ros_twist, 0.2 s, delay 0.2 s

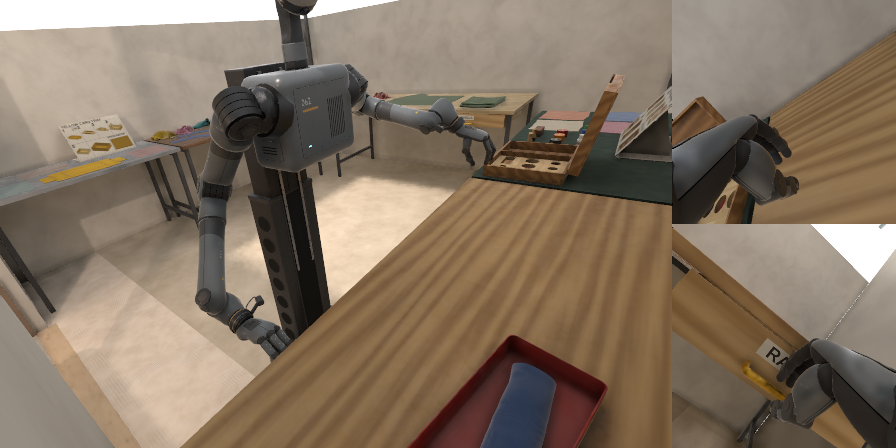R 245 -389 713, 64 -2 -77, 77 -2 64, 28, tips 17 25 124, 25 68 124, 6 71 125, -15 69 121. L 410 472 963, 20 3 -98, -96 -19 -21, 28, tips 17 -25 124, 26 -69 125, 6 -69 125, -15 -69 121. Base. Camera 749 -716 1379, -58 66 -47, 78 61 -11

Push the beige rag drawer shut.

right_twist: {linear: {x: -0.025, y: 0.002, z: 0.029}, angular: {x: 0.00, y: 0.00, z: 0.00}}
right_gripper: {position: 0.028}
right_thumb: {thumb_x: 0.000, thumb_y: 0.000, thumb_z: 0.000}
right_index: {index_x: 0.000, index_y: 0.000, index_z: 0.000}
right_middle: {middle_x: 0.000, middle_y: 0.000, middle_z: 0.000}
right_ring: {ring_x: 0.000, ring_y: 0.000, ring_z: 0.000}
left_twist: {linear: {x: 0.000, y: 0.000, z: 0.000}, angular: {x: 0.00, y: 0.00, z: 0.00}}
left_gripper: {position: 0.028}
left_thumb: {thumb_x: 0.000, thumb_y: 0.000, thumb_z: 0.000}
left_index: {index_x: 0.000, index_y: 0.000, index_z: 0.000}
left_middle: {middle_x: 0.000, middle_y: 0.000, middle_z: 0.000}
left_ring: {ring_x: 0.000, ring_y: 0.000, ring_z: 0.000}
cmd_vel: {linear: {x: 0.000, y: 0.000}, angular: {z: 0.00}}
